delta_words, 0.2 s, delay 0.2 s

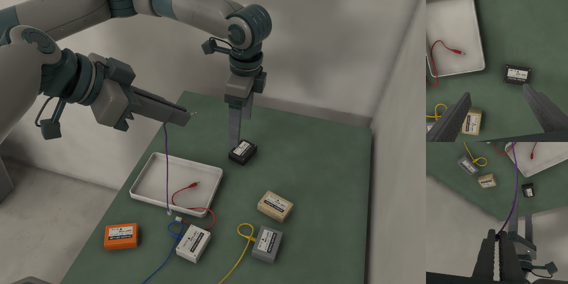R -60 427 497, 69 64 34, -44 0 90, 8. L 63 607 661, -1 100 0, 33 1 94, 92. Camera 758, 0 70 71, 100 0 0

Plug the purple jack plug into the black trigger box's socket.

R right 0 close 8 L right 20 down 66 away 51 cw 17
